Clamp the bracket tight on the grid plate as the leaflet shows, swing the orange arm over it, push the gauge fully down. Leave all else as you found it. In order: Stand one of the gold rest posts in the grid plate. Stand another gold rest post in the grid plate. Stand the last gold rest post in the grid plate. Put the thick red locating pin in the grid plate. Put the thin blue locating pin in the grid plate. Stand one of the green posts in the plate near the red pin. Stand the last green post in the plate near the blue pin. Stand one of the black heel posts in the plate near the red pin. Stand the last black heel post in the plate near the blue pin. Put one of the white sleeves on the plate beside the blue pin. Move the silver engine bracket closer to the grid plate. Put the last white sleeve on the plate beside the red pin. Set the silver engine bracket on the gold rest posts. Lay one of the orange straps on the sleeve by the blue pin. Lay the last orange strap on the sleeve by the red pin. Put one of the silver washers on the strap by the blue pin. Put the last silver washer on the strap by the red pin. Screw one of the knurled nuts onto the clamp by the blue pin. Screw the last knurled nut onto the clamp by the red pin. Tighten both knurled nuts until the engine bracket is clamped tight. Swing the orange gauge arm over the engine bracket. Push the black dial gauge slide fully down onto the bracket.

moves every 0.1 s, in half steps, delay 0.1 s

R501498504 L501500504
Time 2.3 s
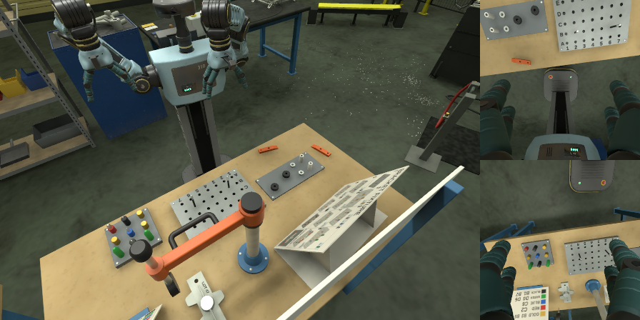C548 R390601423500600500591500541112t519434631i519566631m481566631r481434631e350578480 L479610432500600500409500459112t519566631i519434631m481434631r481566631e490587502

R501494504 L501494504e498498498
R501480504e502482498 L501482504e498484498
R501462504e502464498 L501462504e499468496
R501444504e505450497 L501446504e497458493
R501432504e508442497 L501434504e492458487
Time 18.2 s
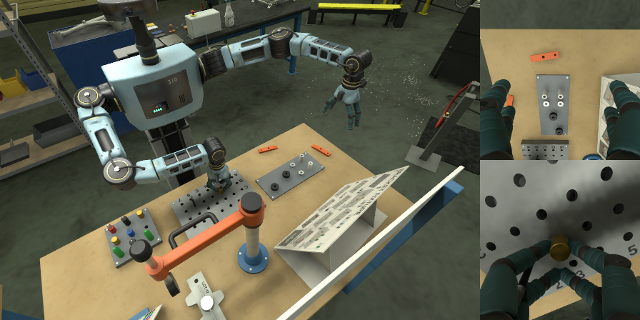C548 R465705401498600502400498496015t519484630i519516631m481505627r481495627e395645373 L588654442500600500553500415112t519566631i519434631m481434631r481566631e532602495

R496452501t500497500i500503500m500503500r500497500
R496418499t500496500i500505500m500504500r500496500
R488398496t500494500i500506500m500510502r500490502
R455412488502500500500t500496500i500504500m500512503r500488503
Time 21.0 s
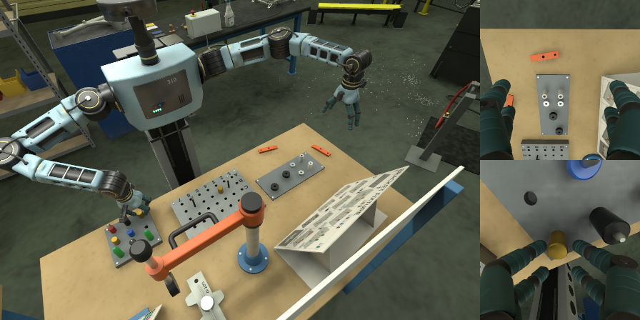C548 R387706377499598517400500496029t519477631i519522631m481522631r481478631e316626380 L588654442500600500553500415112t519566631i519434631m481434631r481566631e532602495

hold
R500500500t500511500i500490500m500490500r500510500
R502500498t500504499i500492498m500493498r500507498
Rt500503500i500496500m500497500r500503500
Rt500497500m500496500r500504500
Rr500502501
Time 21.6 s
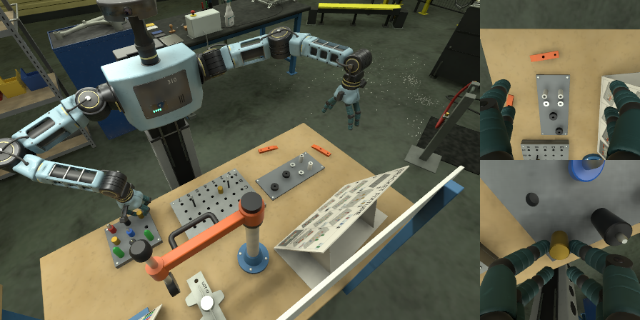C548 R387706377499598517400500496020t519481631i519517631m481516630r481484630e316627380 L588654442500600500553500415112t519566631i519434631m481434631r481566631e532602495

Rr500503501
Rt500503499i500495499m500497499r500503499
Rt500512496i500482493m500486493r500515493
Rt500520492i500472486m500475486r500525486
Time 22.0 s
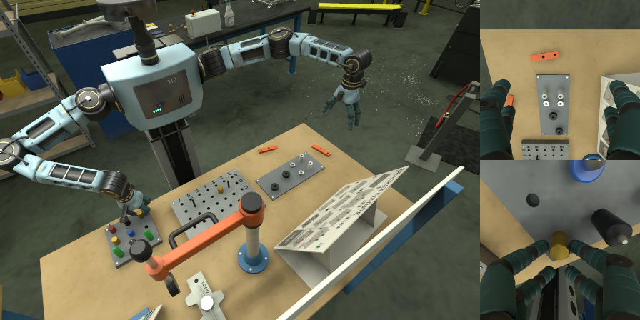C548 R387706377499598517400500496022t519480631i519518631m481513631r481486631e316627380 L588654442500600500553500415112t519566631i519434631m481434631r481566631e532602495

Rt500520491i500470484m500474485r500526485
Rt500520491i500470484m500480488r500520488
hold
R498490502t500519492
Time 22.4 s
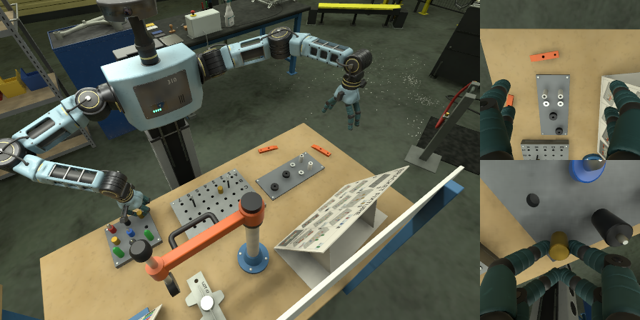C548 R387706377499598517400500496016t519484630i519515630m481505627r481495627e316627380 L588654442500600500553500415112t519566631i519434631m481434631r481566631e532602495

R498480502
R500464502
R502450500
R510434501
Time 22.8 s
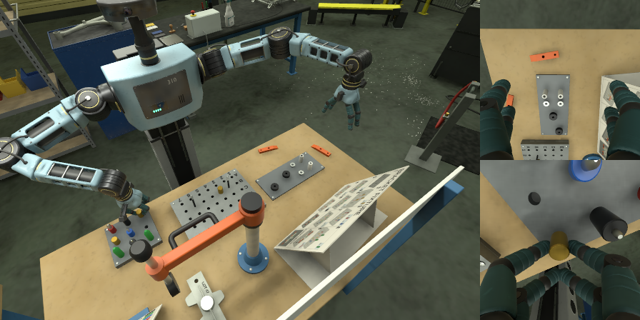C548 R387704377499598517400500496016t519484630i519515630m481505627r481495627e316626380 L588654442500600500553500415112t519566631i519434631m481434631r481566631e532602495

R524426501
R554428502
R582440504
R606462505e594540433
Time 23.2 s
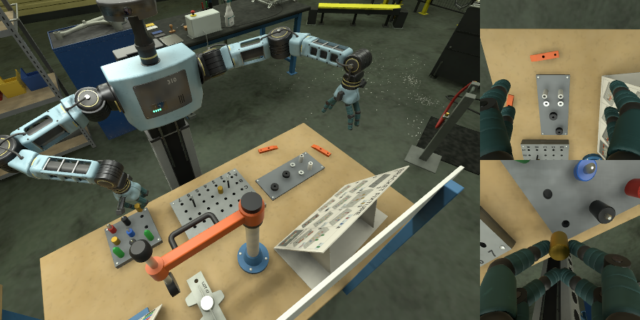C548 R390693377499599517400500496016t519484630i519515630m481505627r481495627e317625379 L588654442500600500553500415112t519566631i519434631m481434631r481566631e532602495

R622480505
R628492506
R632496507
R632498507
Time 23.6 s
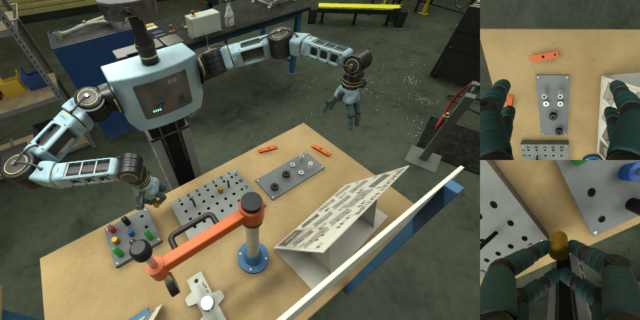C548 R411687377498598518400499496016t519484630i519515630m481505627r481495627e335632367 L588654442500600500553500415112t519566631i519434631m481434631r481566631e532602495

R632498507
R632500507
R633500505
R631500504
